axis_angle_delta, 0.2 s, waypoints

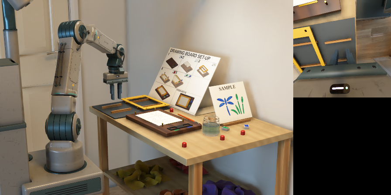R 435 346 79, 0 1 -100, -100 0 0, 24. Base. Camera -415 -1596 631, 45 86 -25, 88 -47 -1

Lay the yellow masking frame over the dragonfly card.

position: -0.1 0.0 0.0; rotation: -0.23 -0.28 0.93 0.2
base: 5.4 0.1 1.6
